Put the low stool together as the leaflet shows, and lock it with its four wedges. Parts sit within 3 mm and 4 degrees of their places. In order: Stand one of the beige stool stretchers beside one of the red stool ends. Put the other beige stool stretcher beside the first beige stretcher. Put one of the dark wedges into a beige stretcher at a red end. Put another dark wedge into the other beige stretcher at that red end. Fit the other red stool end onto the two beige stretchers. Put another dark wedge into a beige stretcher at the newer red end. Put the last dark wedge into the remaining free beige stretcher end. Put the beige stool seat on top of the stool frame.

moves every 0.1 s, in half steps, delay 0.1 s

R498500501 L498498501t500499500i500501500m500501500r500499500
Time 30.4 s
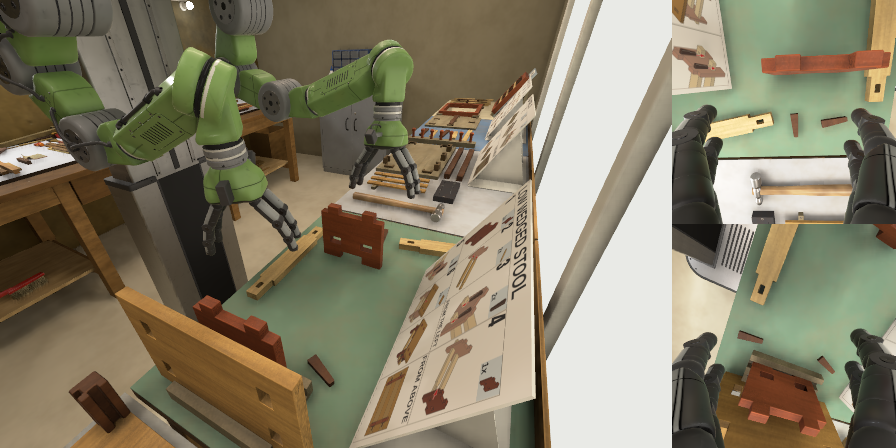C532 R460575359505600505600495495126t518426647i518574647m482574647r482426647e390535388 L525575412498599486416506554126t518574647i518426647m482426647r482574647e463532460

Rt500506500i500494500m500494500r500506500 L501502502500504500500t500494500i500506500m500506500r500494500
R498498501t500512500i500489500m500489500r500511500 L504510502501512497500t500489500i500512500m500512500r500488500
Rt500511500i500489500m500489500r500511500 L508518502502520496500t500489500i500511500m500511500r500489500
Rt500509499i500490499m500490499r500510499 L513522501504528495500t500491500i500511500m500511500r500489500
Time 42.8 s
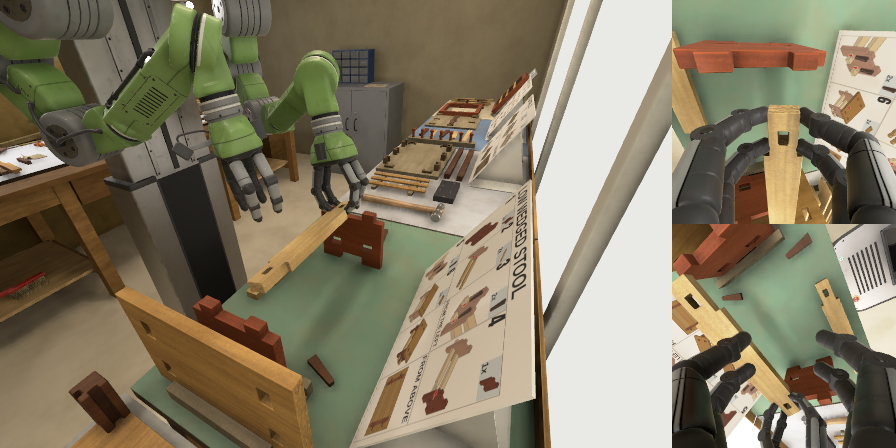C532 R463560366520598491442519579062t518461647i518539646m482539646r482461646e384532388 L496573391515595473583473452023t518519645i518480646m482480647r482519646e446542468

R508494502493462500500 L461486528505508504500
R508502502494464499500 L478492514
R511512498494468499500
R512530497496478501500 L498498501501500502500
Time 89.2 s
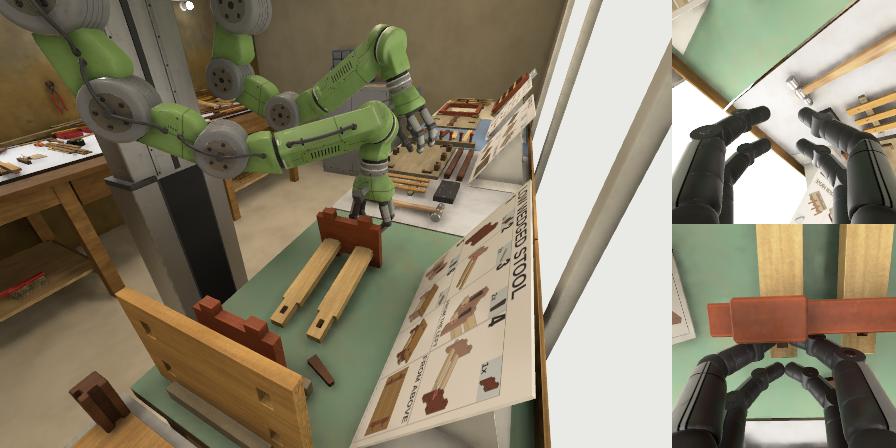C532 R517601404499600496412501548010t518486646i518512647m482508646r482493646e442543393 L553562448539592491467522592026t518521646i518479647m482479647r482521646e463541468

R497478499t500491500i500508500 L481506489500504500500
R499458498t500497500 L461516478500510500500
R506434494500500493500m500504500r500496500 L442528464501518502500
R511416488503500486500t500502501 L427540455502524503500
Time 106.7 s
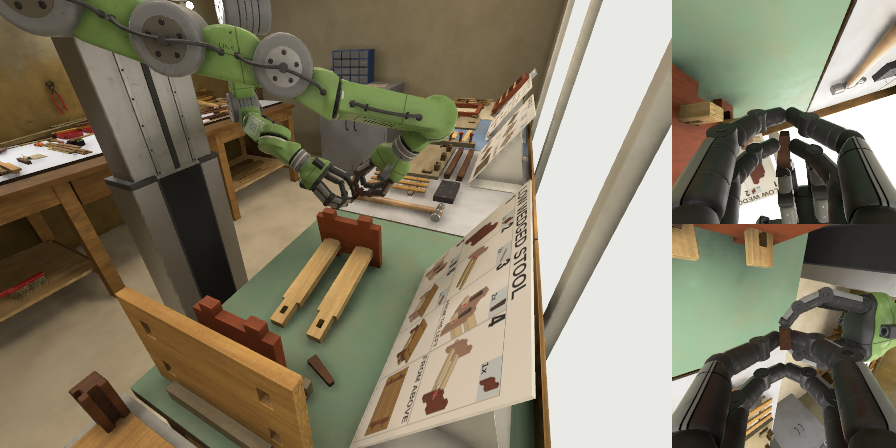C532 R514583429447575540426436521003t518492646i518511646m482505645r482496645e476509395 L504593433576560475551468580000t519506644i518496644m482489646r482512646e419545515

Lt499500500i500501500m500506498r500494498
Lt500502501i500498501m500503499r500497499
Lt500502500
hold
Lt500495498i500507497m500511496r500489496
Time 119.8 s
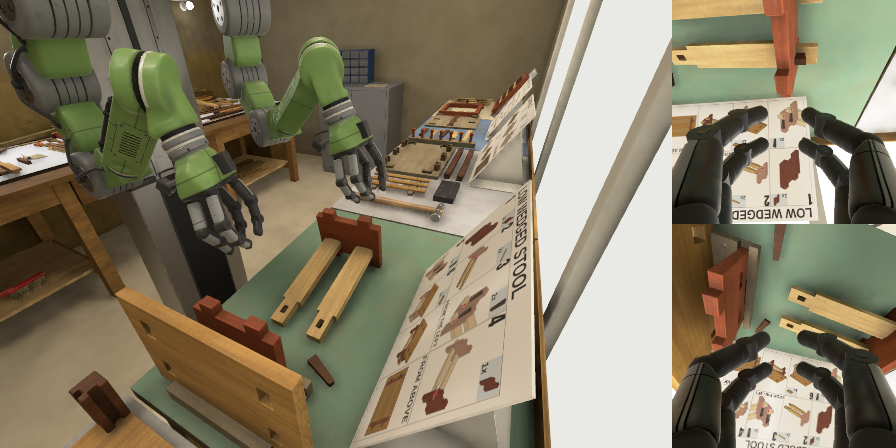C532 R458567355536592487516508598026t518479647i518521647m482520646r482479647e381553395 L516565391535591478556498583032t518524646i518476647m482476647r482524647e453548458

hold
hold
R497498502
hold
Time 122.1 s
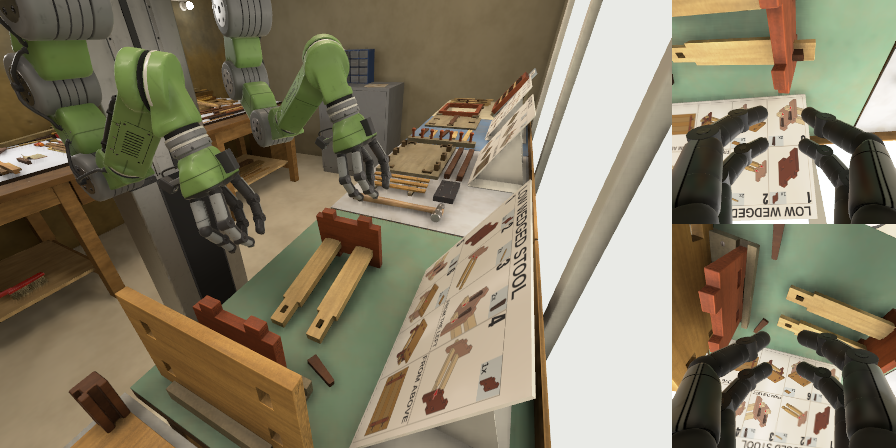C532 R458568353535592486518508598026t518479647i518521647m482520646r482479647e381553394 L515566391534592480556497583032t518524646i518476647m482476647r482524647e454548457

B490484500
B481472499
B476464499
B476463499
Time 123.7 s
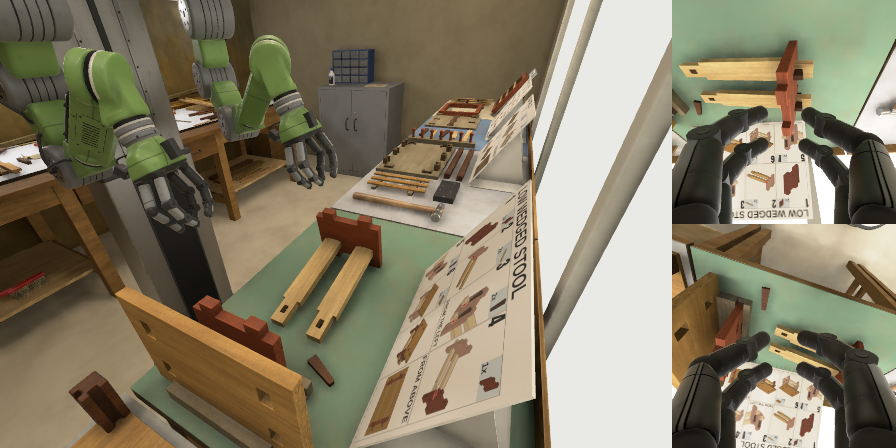C532 R431568367536592485518509598026t518479647i518521647m482520646r482479647e355553408 L488566405534592479557498582032t518524646i518476647m482476647r482524647e429548470

hold
hold
hold
hold
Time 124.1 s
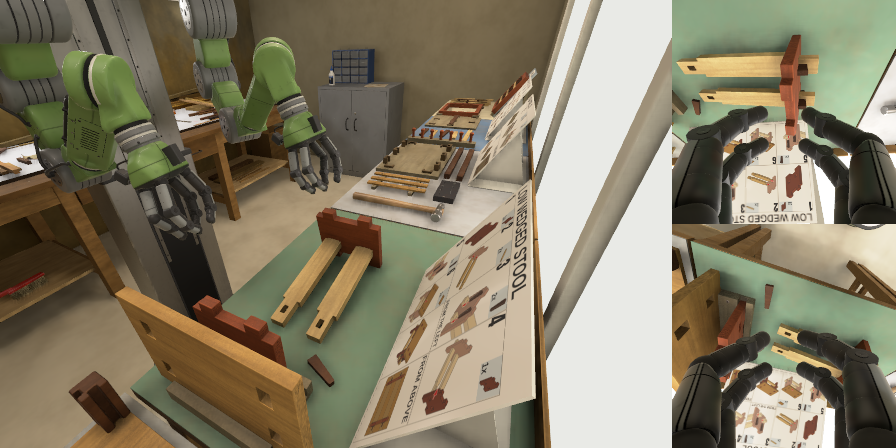C532 R432568365535592486518508598026t518479647i518521647m482520646r482479647e355553407 L489566403534592480557497582032t518524646i518476647m482476647r482524647e429548470

hold
R504502495
hold
R505502489500502500500 L502508496503498498500
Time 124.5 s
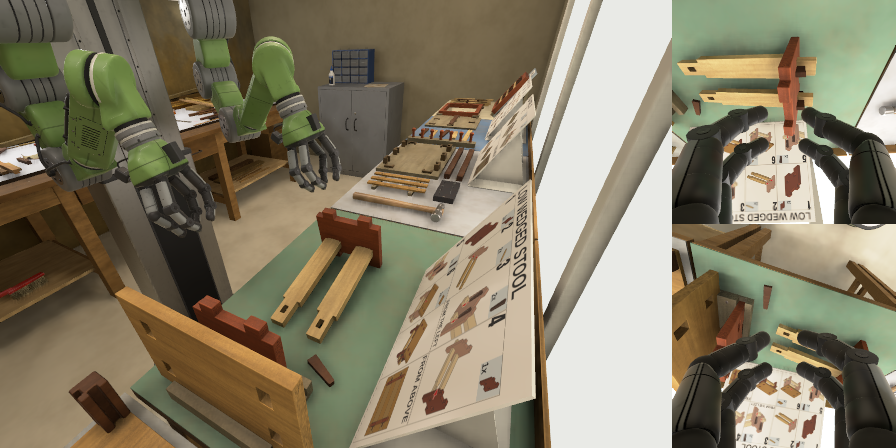C532 R432569366535592486518508598026t518479647i518521647m482520646r482479647e355553407 L490567403534592479557497582032t518524646i518476647m482476647r482524647e429548470

R515504476500506500500 L504520495506494494500
R529508454499512498500 L509536489511492491500
R544512432499516498500 L518550483514488488500
R551516418499520498500 L518552481515488490500
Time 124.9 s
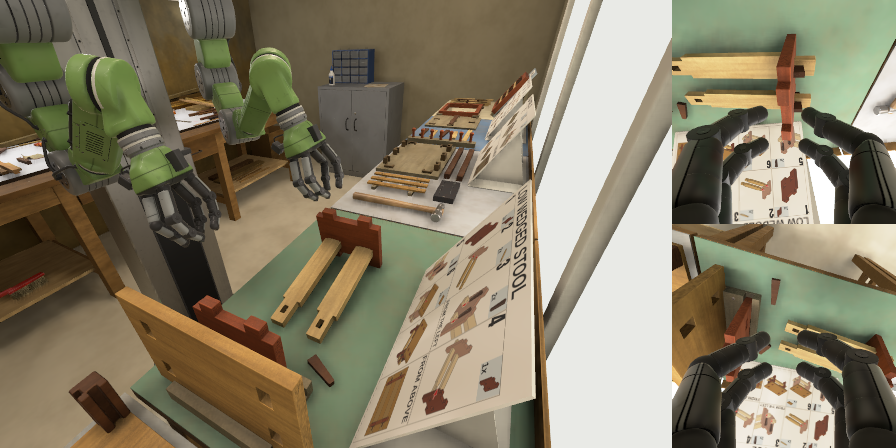C532 R438570356535592483526508596026t518479647i518521647m482520646r482479647e364555403 L492574401540591489551488585032t518524646i518476647m482476647r482524647e429550467

R551520411498522497500 L513542484512490492500
R546520410498522494500 L508524490507494493500
R537520415498520494500
R524518428498518494500
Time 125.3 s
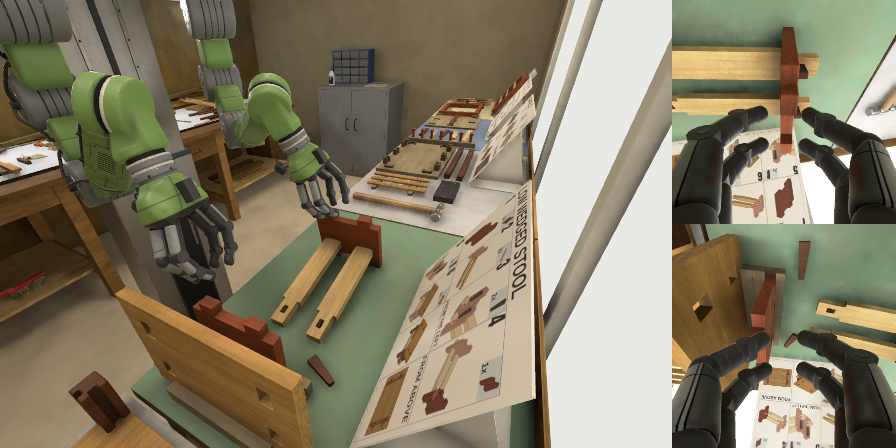C532 R448575339534592479539507592026t518479647i518521647m482520646r482479647e374557395 L495580398545589497546480586032t518524646i518476647m482476647r482524647e430550464

R513516448497514495500 L496498505
R505510468498510497500
R501504487
hold
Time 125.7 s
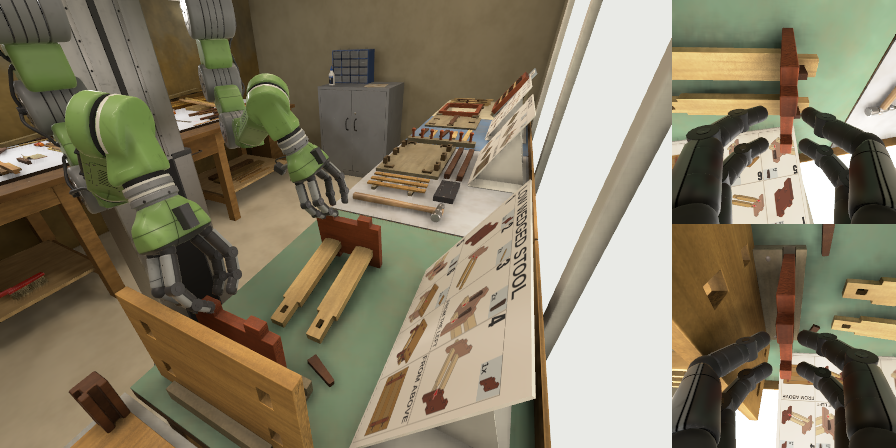C532 R451578328534591475547507588026t518479647i518521647m482520646r482479647e379558390 L494580399545589496546480586032t518524646i518476647m482476647r482524647e430551464

hold
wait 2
R499498503 L499498503
R499498506 L502500506
R500498507
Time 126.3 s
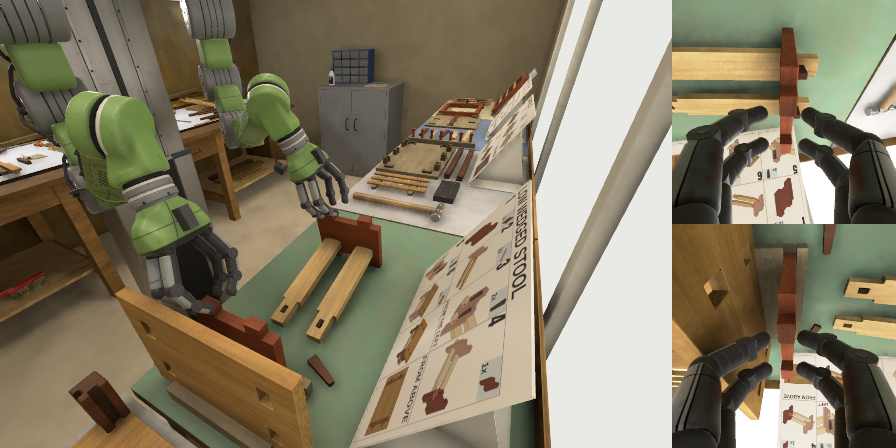C532 R451578328534591475547507588026t518479647i518521647m482520646r482479647e379558390 L495580399545589496546480586032t518524646i518476647m482476647r482524647e430551464

hold
L499498503
R498498501
hold
R504510499 L502510503
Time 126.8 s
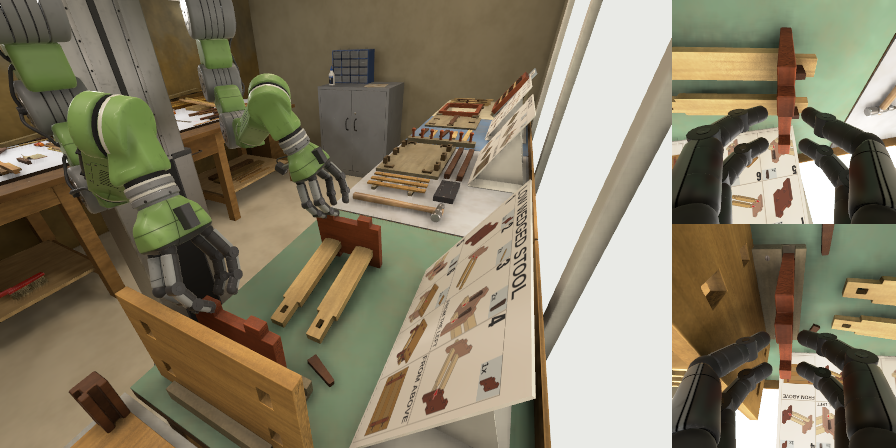C532 R451578329534591475547507588026t518479647i518521647m482520646r482479647e379558390 L495580399545589496546480586032t518524646i518476647m482476647r482524647e430551464

R511524498 L509526506499500498500
R516540494 L518542505
R521550491499500498500 L524552501
R522552490 L525552498497500499500
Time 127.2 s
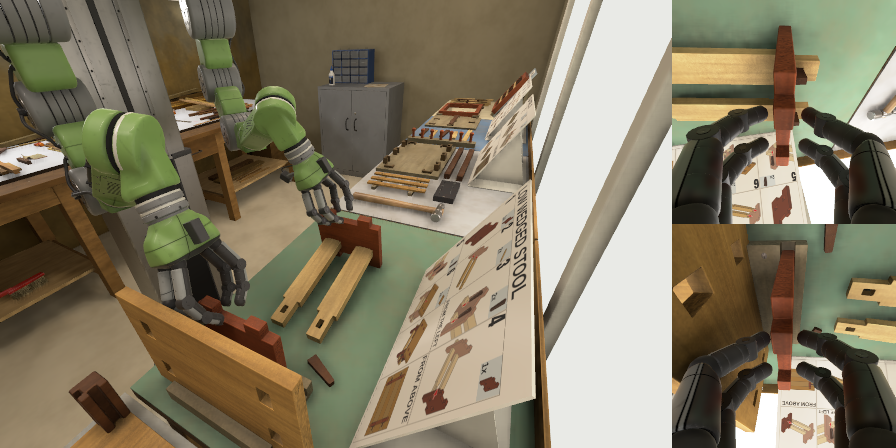C532 R454584328534591475547507588026t518479647i518521647m482520646r482479647e380559390 L498587400545589496546480586032t518524646i518476647m482476647r482524647e430553465

R519546492 L522546500
R513536494 L517534501
R509524496 L511524502
R504514499 L507514503
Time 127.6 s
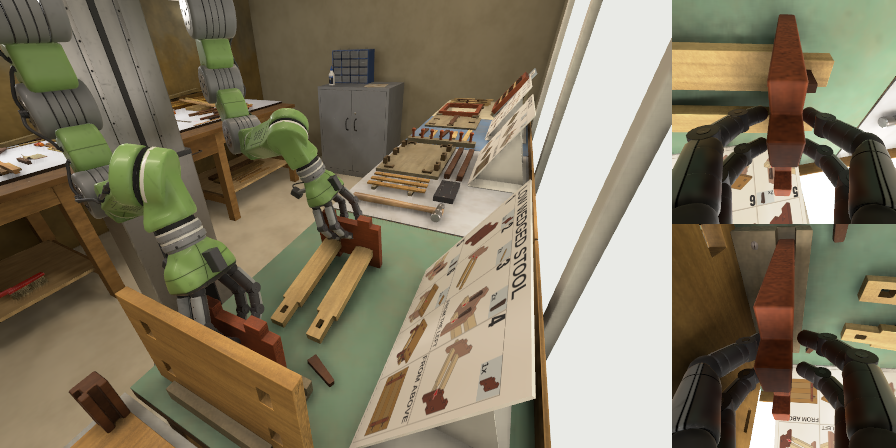C532 R458594325534590475547507588026t518479647i518521647m482520646r482479647e380561390 L503596399545589495546481587032t518524646i518476647m482476647r482524647e431555465

L501506502
L498500501500500500500
hold
Rt500501500i500498500m500499500r500502500 Lt500499500i500502500m500502500r500498500
Rt500505500i500495500m500496500r500505500 Lt500496500i500505500m500506500r500495500
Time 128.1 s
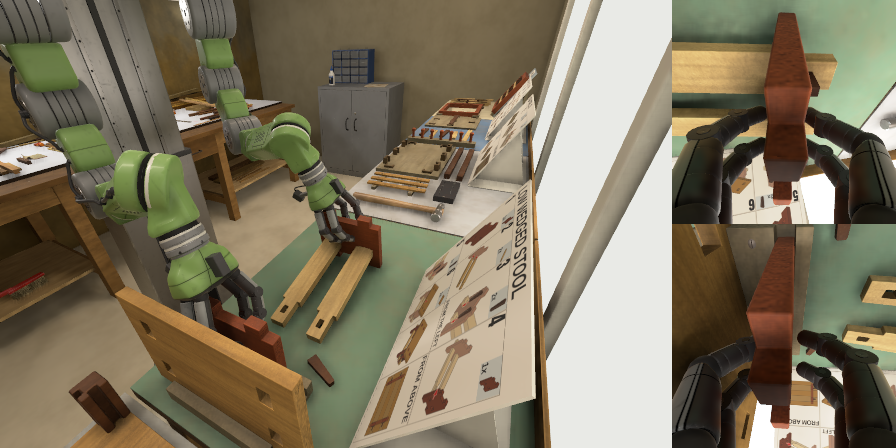C532 R458595325535590474547507588026t518479647i518521647m482520646r482479647e380561390 L503597399545589495546481587032t518524646i518476647m482476647r482524647e431555465

Rr500505500 Lt500496500i500505500r500495500
Rt500505500i500495500m500496500r500505500 Lt500496500i500505500m500506500r500495500
Rt500505500i500495500m500496500r500506500 Lt500496500i500505500m500506500r500495500
Rt500502500i500499500m500496500r500501500 Lt500496501i500505500m500506500r500495500
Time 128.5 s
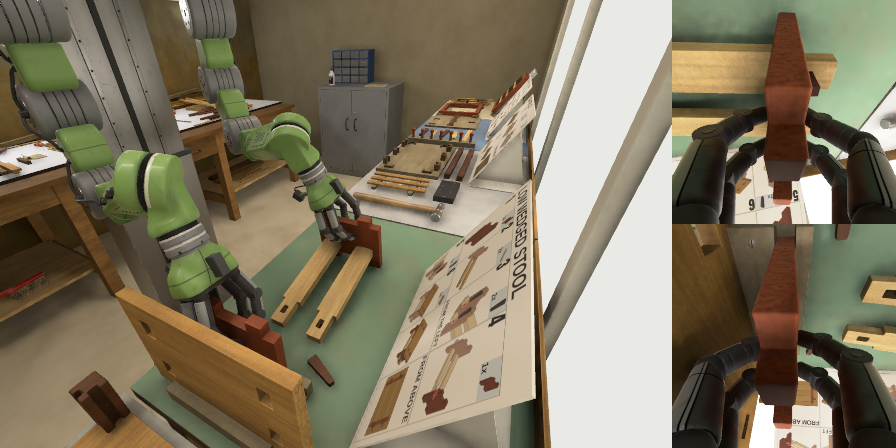C532 R458595325535590474547507588016t518485647i518517647m482517646r482484647e380561390 L503597399545589495546481587022t518519646i518482647m482483647r482518647e431555465

Rt500503499i500494498m500496499r500506498 Lt500496501i500505500m500503500r500495500
Rt500516492i500475488m500478489r500524488 Lt500495500i500506500m500501499r500499500
Rt500527484i500461476m500463477r500539475 Lt500496498i500506497m500508497r500493497
Rt500531480i500456469m500458471r500544469 Lt500483492i500524488m500527487r500475488
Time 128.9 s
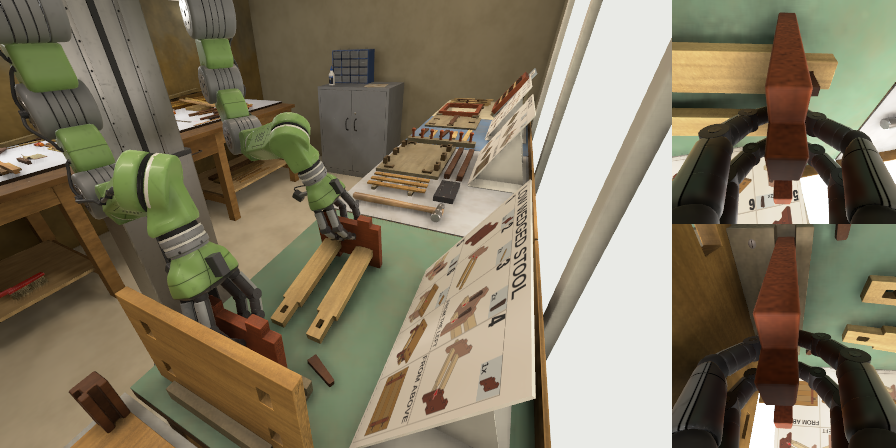C532 R458595325535590475547507588013t518486646i518515647m482515646r482486647e380561390 L503597399545589495546481587015t518516647i518485648m482484647r482516647e431555465

Rt500530481r500542470 Lt500473484i500539475m500541475r500461476
Rt500529482r500542471 Lt500468481i500544469m500545468r500456469
R498496501 Lt500469481
R498482501 L499500506497500502500i500543470r500457470
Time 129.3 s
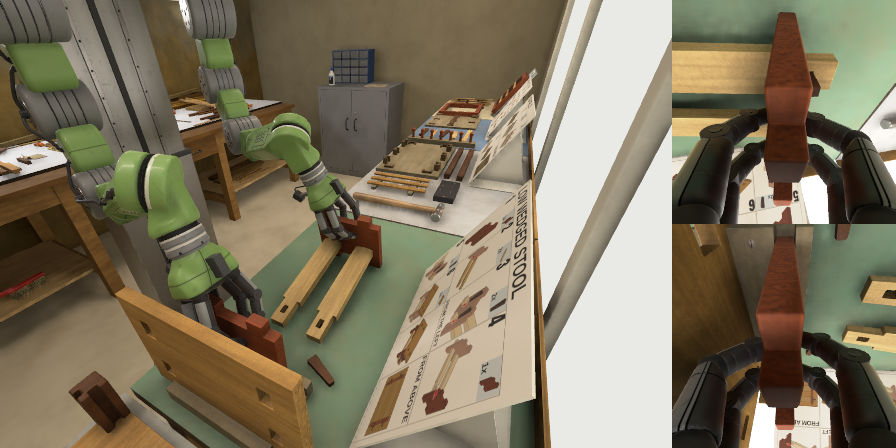C532 R458595325535590475547507588011t518488645i518515646m482514645r482487646e380561390 L503597399545589495546481587011t518514646i518487646m482487646r482514646e431555465

R499464503 L501504509492500503500
R505456511 L506506516487500506500t500470482
R516458523 L511506524481498511500
R529472541 L514506532480498513500
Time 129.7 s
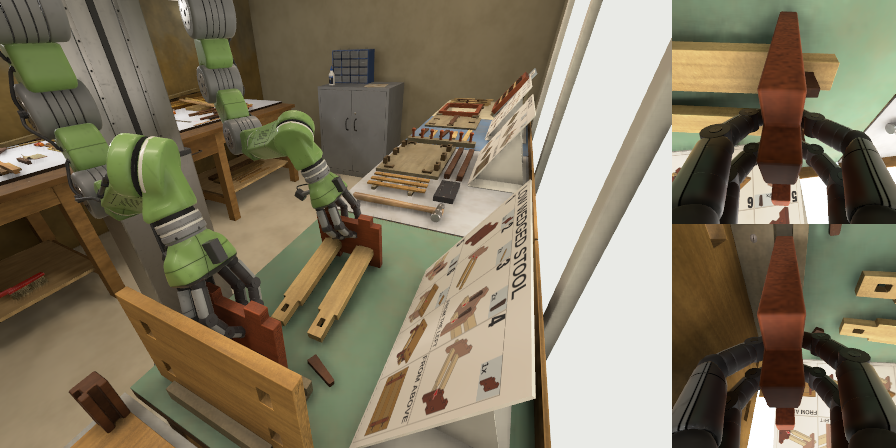C532 R459588327535590474547507588011t518488645i518515646m482514645r482487646e382560389 L504597401541590487547491588011t518513645i518486646m482486646r482513646e431556468

R542488556 L516506535485500510500
R548496564 L516506535492500506500
R547496563 L513506534497500502500
R544500559 L508506526
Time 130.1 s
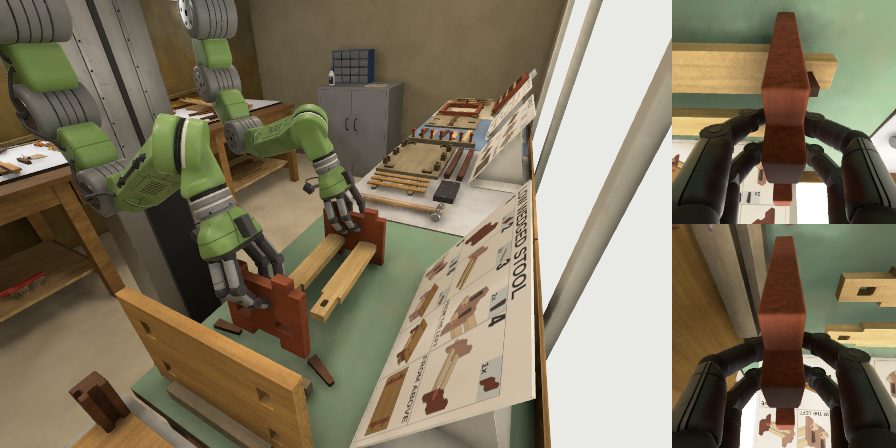C532 R468587338534590474547507588011t518488645i518515646m482514645r482487646e384560390 L507597406537591480547500588011t518513645i518486646m482487646r482513646e430557472

R539508555
R525522538
R511534517
R501536504
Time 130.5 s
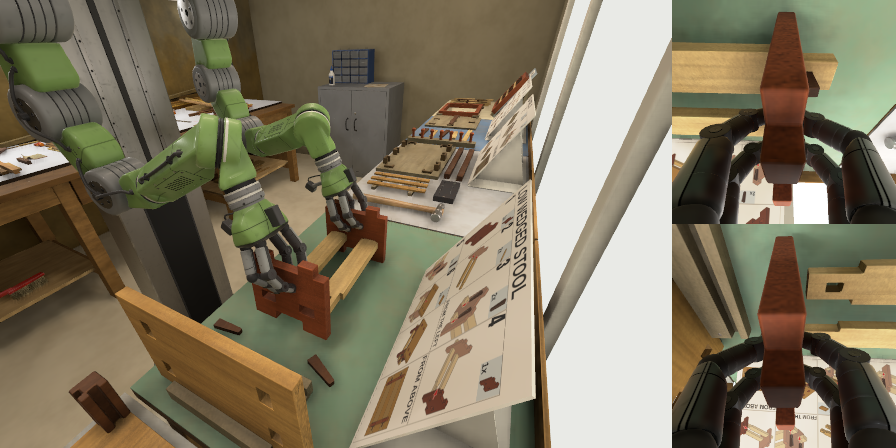C532 R475591347534590474547507588011t518488645i518515646m482514645r482487646e386560392 L508597408537591479547501588011t518513645i518486646m482487646r482513646e430557473

R497534502
R498522501
hold
R498498501
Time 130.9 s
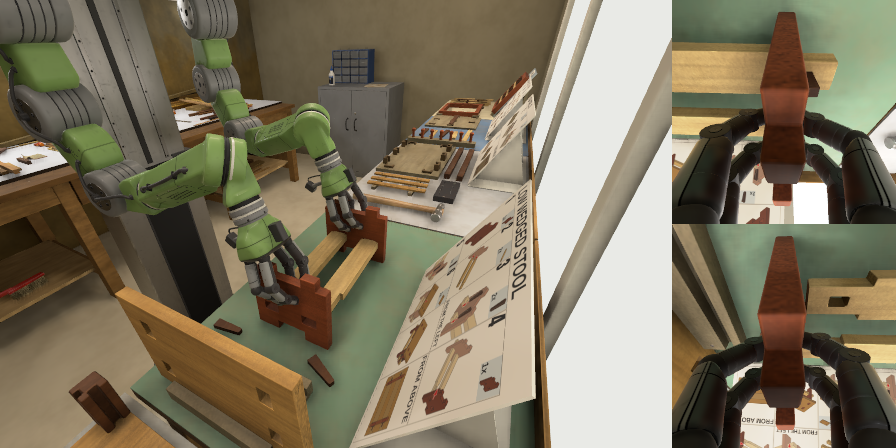C532 R475597347534590474547507588011t518488645i518515646m482514645r482487646e385561392 L508597408537591479547501588011t518513645i518486646m482487646r482513646e430557473

hold
hold
R501498502502500499500
R504500502503498498500
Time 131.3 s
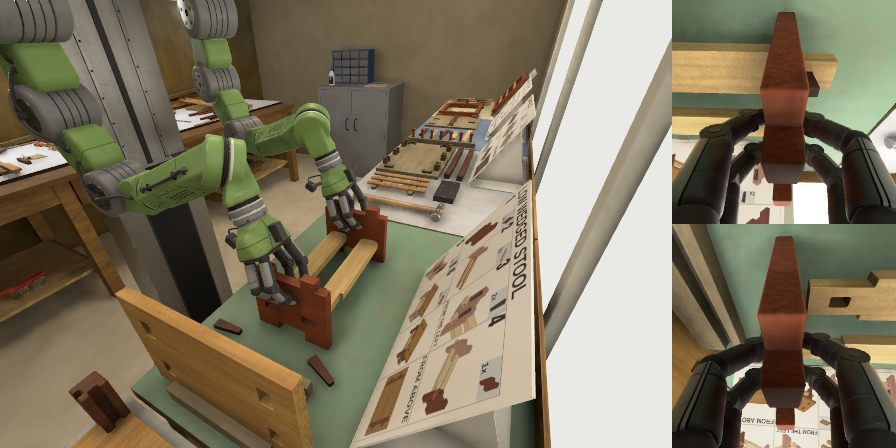C532 R475597347535590475547506588011t518488645i518515646m482514645r482487646e385561392 L508597408537591479547501588011t518513645i518486646m482487646r482513646e430557473

R504502502505498497500
R502502503506498498500
R504500509
R507498517
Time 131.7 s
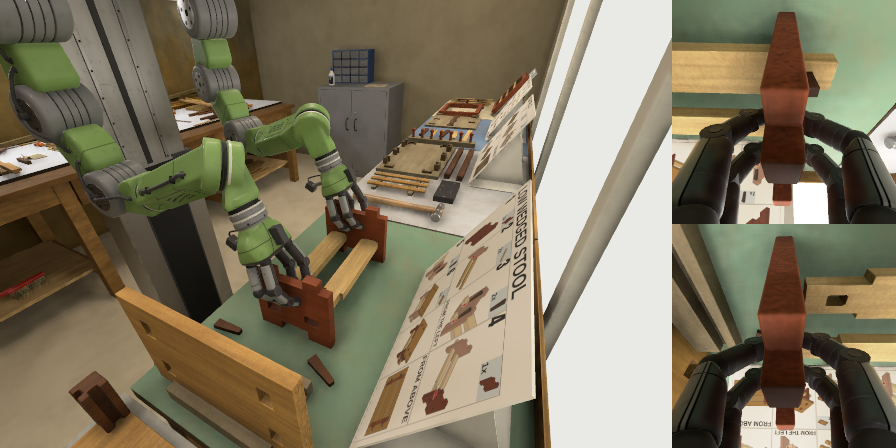C532 R476597347536591479546503589011t518488645i518515646m482514645r482487646e385561392 L508597408537591479547501588011t518513645i518486646m482487646r482513646e430557473

R509498521
R508498519
R504498514
hold
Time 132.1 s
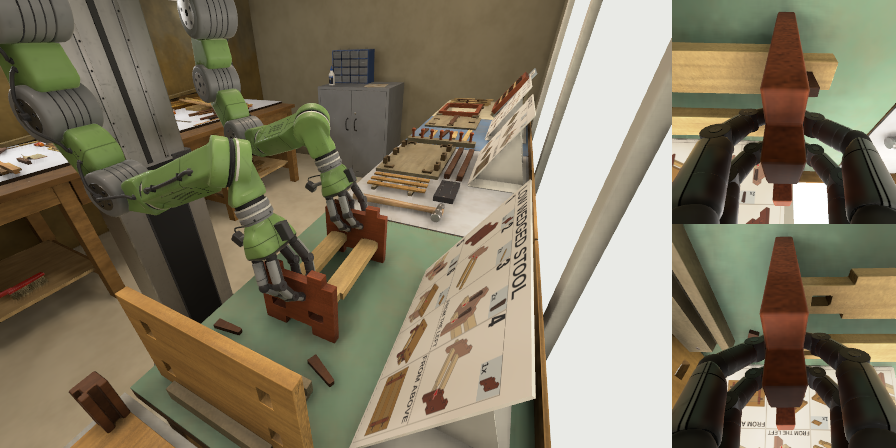C532 R478597351536591478546503589011t518488645i518515646m482514645r482487646e386561392 L508597408537591479547501588011t518513645i518486646m482487646r482513646e430557473

hold
hold
R508496519t500529483m500458471r500541472
R516496535 Lt500471483i500543469m500544469r500458471
R522498543
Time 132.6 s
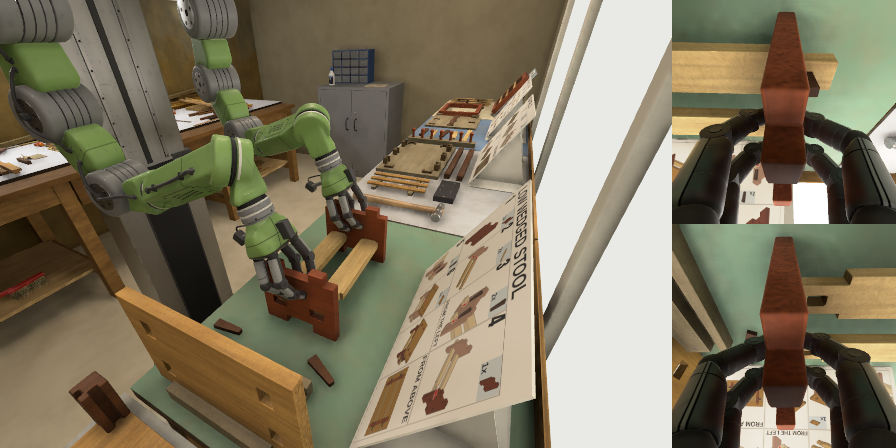C532 R479597354536591479546503589011t518488645i518515646m482514645r482487646e387561393 L508597408537591480547501588011t518513646i518486646m482487646r482513646e430557473

R520498542
R516498535
R511498524
R505498511502498499500
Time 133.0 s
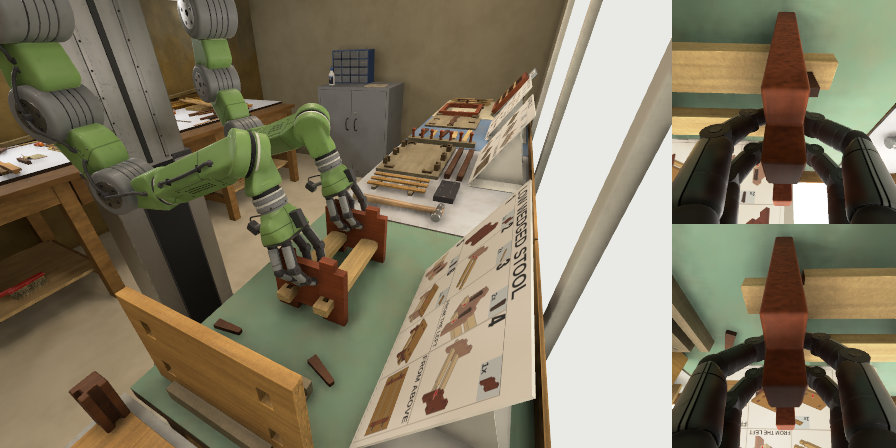C532 R483597361536591478546503589011t518488645i518515646m482514645r482487646e388561394 L508597408537591479547501588011t518513646i518486646m482487646r482513646e430557473

hold
R499498503
hold
R499498503500500500500t500522488i500465479m500466480r500533481 Lt500477488i500535479m500536479r500466481
Rt500508497i500487495m500487495r500512495 L498502504t500492497i500513495m500514495r500487495
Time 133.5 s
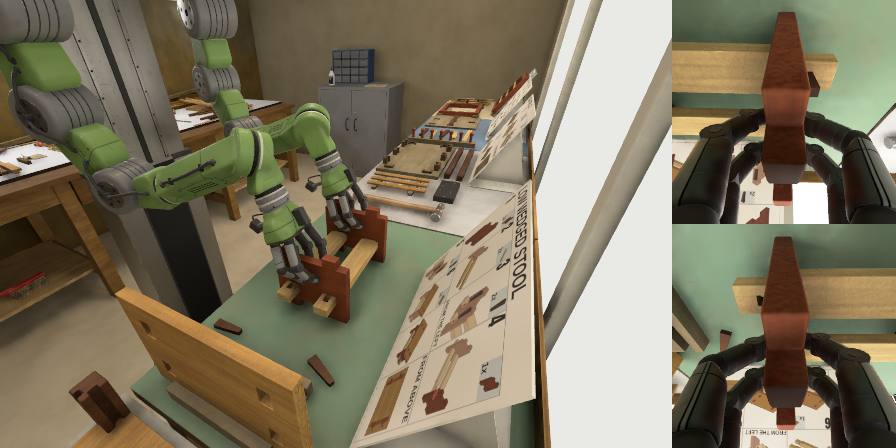C532 R483597362537591479546502589011t518488645i518515646m482514645r482487646e388561394 L508597408537591480547501588011t518513646i518486646m482487646r482514646e430557473

R498500501t500499500i500500501m500500501r500500501 L498500504t500501500i500500501m500500501r500500501
Rt500499500i500501500m500501500r500499500 L499500503t500501500i500499500m500499500r500501500
Rt500499500i500501500m500501500r500499500 Lt500501499i500499499m500499499r500501499
Rt500499499i500502499m500502499r500499499 Lt500502499i500499499m500499499r500501499
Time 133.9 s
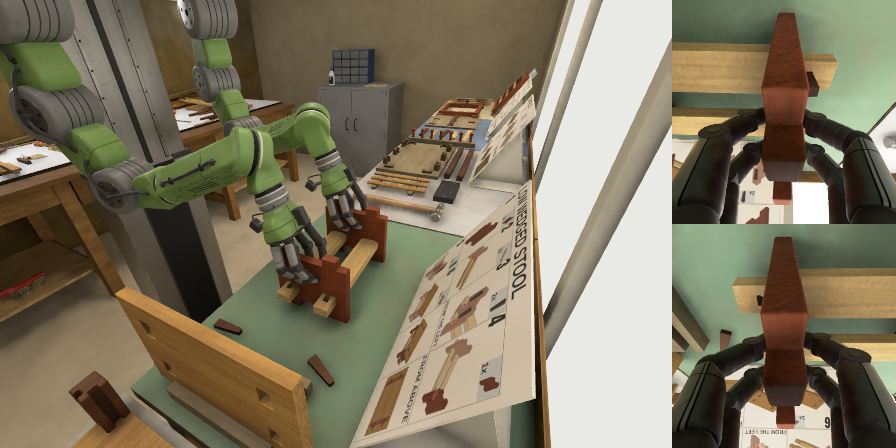C532 R483597362537591479546502589016t518485646i518517647m482517646r482485647e388561394 L508597409537591480547501588016t518516646i518484647m482484647r482516647e430557473

R498498501t500495500i500505500m500505500r500494500 L497498502t500506500i500495499m500494499r500506499
R493482504t500492500i500506500m500507500r500492500 L492482506t500506501i500493500m500492500r500507501
R485464510t500494501i500504500m500504500r500494500 L485462510
R474444515m500502500r500497500 L476440514i500497501m500498500
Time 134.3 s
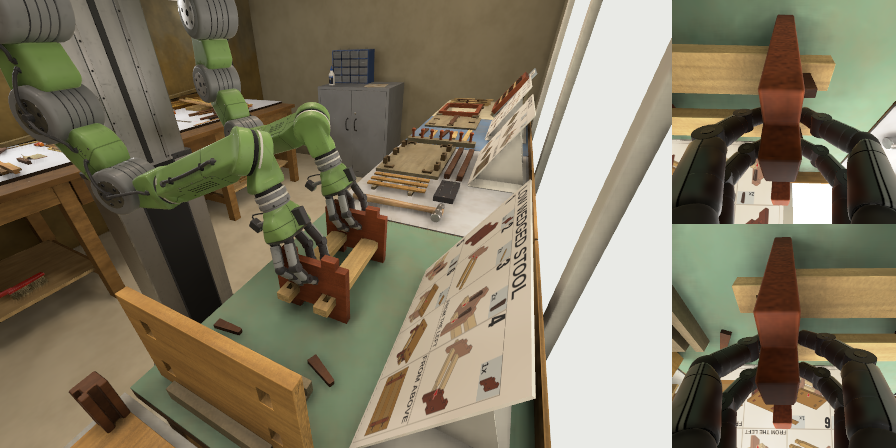C532 R483595362537591479546502589027t518479646i518522647m482522646r482479646e388560394 L507595409537591480547500588027t518521646i518478646m482478647r482521646e429557474

R472430516500502500500 L468426514t500501500r500501500
R478426510506508501500 L468420509498500501500
R489430498511514502500 L473424503496502505500i500501500
R503446486514518503500 L485442496497502507500
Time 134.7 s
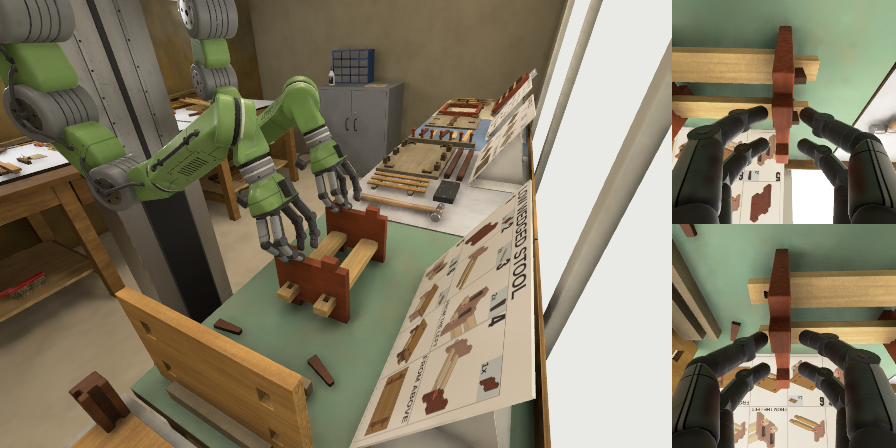C532 R478581365536591480549500587030t518477646i518523647m482523646r482477646e389558393 L501580412537591479547502588030t518523646i518476647m482477647r482523647e428554474

R514462481514520503500 L492460491497502507500
R513476484512518504500 L496478493
R507484488508512502500
R502490496
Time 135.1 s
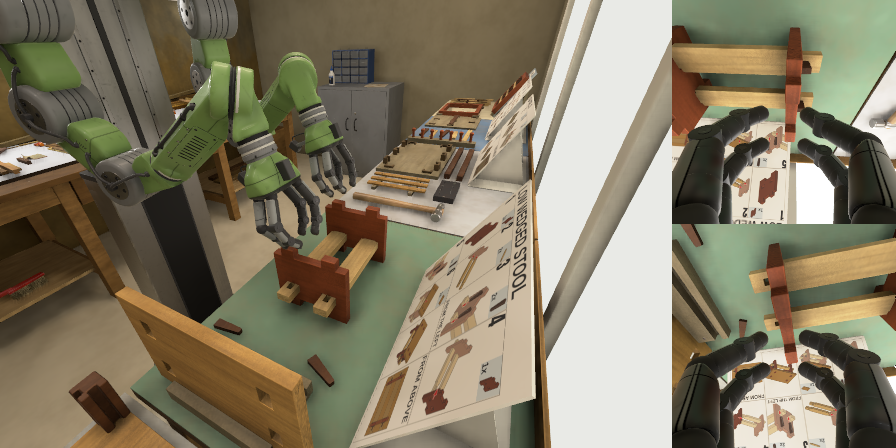C532 R480574361532593484560493580030t518477646i518523647m482523646r482477646e396554390 L499573410533591477548505587030t518523646i518477647m482477647r482523647e430552473

R498494501500502500500
hold
hold
hold
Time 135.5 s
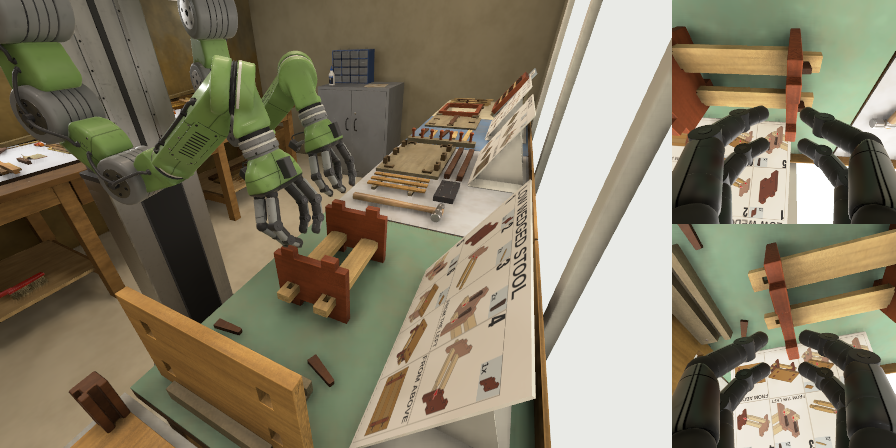C532 R480573361532594484561493579030t518477646i518523647m482523646r482477646e397554390 L499573410533591477548505587030t518523646i518477647m482477647r482523647e430552473

hold
R499500498 L500500500
hold
hold
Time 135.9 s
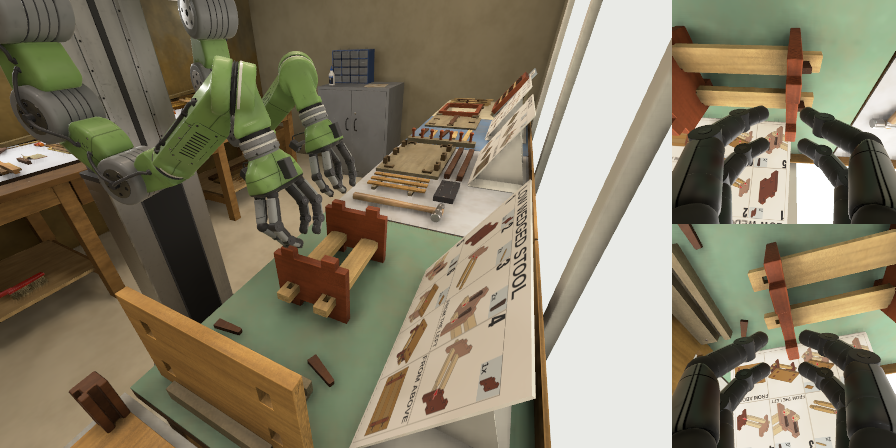C532 R480573361531594484561493579030t518477646i518523647m482523646r482477646e397554390 L499573410533591477548505587030t518523646i518477647m482477647r482523647e430552473

hold
B502497500
B509486500
B518473499
R499504488503500501500 B523465499
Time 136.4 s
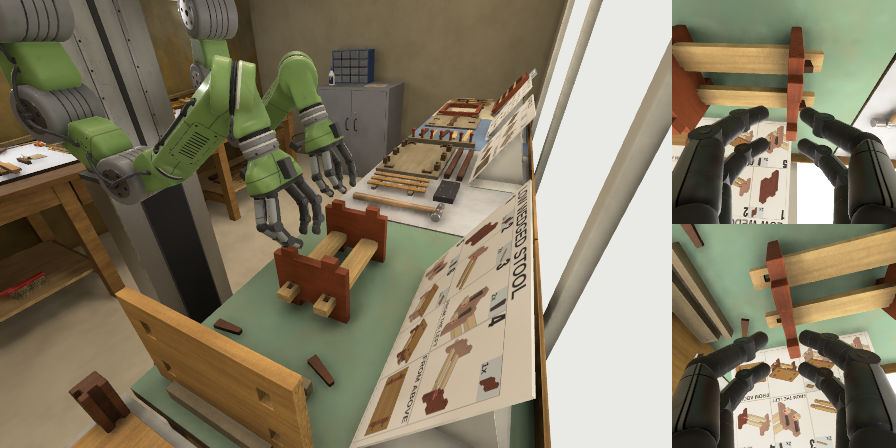C532 R480573360531593484561493579030t518477646i518523647m482523646r482477646e397554388 L499573409533591476548505587030t518523646i518477647m482477647r482523647e430552470

B523466499
B518473499
R498496508 B510486499
hold
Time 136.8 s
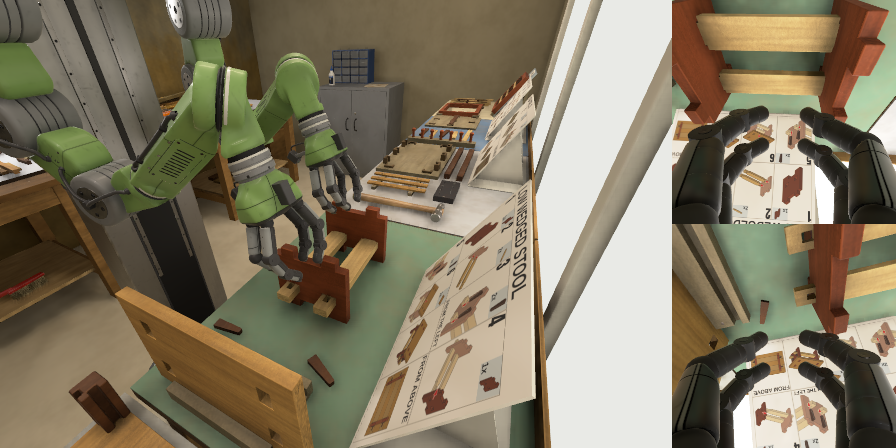C532 R482574339531594485561492579030t518477646i518523647m482523646r482477646e399554371 L501573388533592477549504587030t518523646i518477647m482477647r482523647e432552453

hold
hold
L499500496
hold
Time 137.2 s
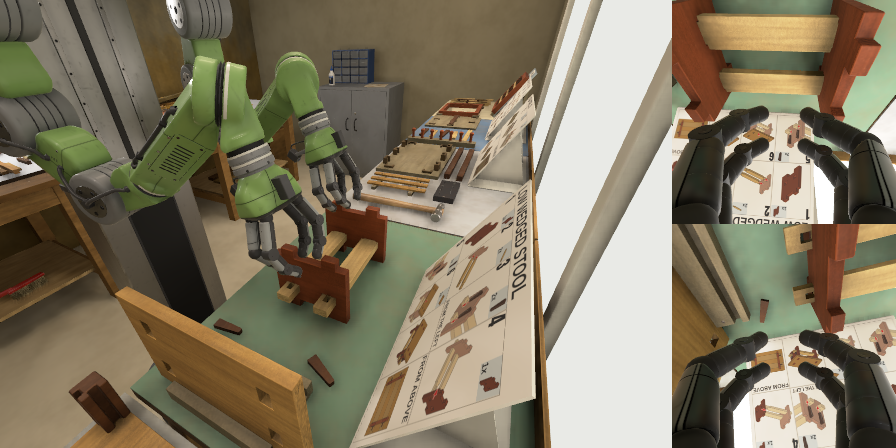C532 R482572343531594484561493579030t518477646i518523647m482523646r482477646e399554370 L501572392533591476548505587030t518523646i518477647m482477647r482523647e432552453

hold
hold
hold
hold
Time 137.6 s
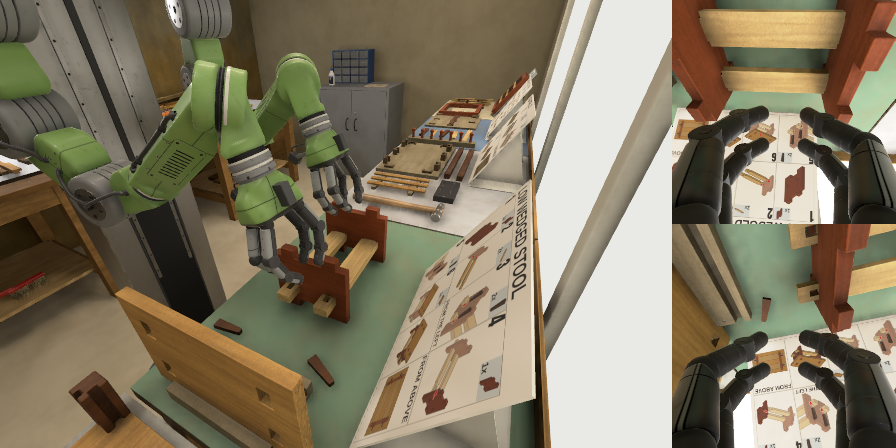C532 R482574339531594485561492579030t518477646i518523647m482523646r482477646e399554370 L501573389533592477549504587030t518523646i518477647m482477647r482523647e432552452

R499510503502506503500t500502500i500498500m500499500r500502500 Lt500499501i500502500m500502500r500498500
R501528494504512507500t500503499i500495499m500496499r500504499 Lt500498500i500506499m500505499r500495499
R504544488509518511500t500510497i500485495m500486496r500514496 Lt500491497i500515495m500514495r500485495
R504556485512522514500t500501500i500498500m500498500r500502500 Lt500499500i500500499m500501500r500500501
